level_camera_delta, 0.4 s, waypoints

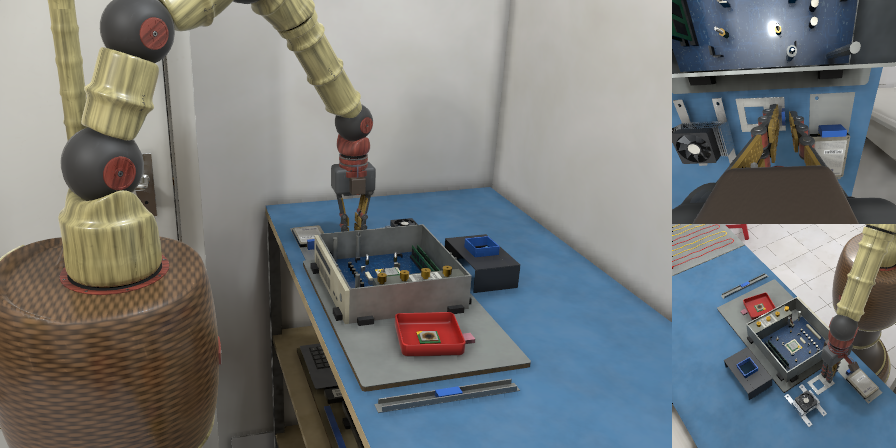R 42 657 1479, 0 100 0, -97 1 -24, 17. Camera 686, 0 39 92, 100 -1 0

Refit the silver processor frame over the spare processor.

R500500500500500500483
